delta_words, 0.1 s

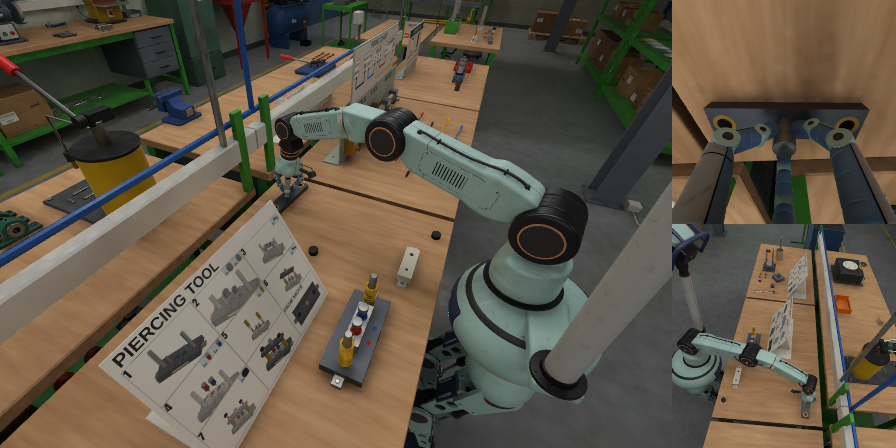R -147 662 928, -11 99 9, -85 -5 -53, 18, tips 0 -16 146, 15 9 146, -16 9 146. Base. Camera 704, 2 66 75, 100 -4 0

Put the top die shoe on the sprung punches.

R left 1 up 6 near 1 tipaway 0 open 10t500530479i463478467m537479467 B500500500
